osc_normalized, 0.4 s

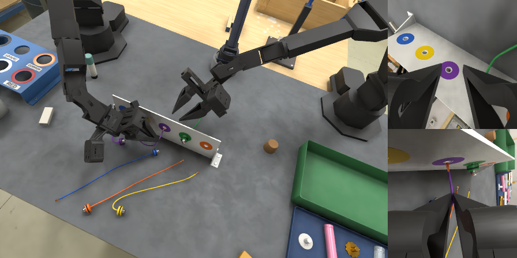R 398 -134 58, -8 77 -63, 19 63 75, 2. L 314 -93 75, 49 -56 -66, 13 80 -59, 26. Camera 667 -37 565, -55 -1 -84, -23 96 14

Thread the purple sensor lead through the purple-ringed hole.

[-0.032, 0.010, 0.001, -0.001, 0.004, 0.001, 1.00, 0.002, -0.001, 0.001, 0.000, 0.000, 0.000, 0.21]
